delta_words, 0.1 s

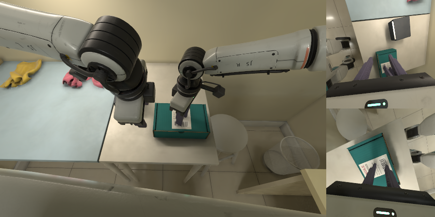R 73 483 291, 0 100 0, -53 0 -85, 33. L -59 359 233, 2 97 26, 4 -26 96, 60. Base. Head 7 55. Camera 565, 0 82 57, 100 0 0

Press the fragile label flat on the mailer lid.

R down 6 near 2 tipaway 0 L left 45 up 16 away 9 tipnear 3 tipleft 1 B500500500
